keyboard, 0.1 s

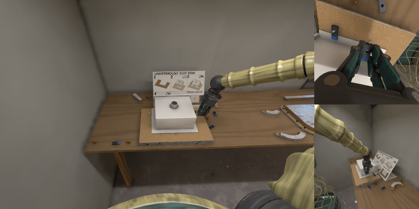R 298 623 631, -16 99 1, 4 2 -100, 17. Base. Head -19 41. Camera 1610, 0 66 75, 100 0 0

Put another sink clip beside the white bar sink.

> a1 r1 x17
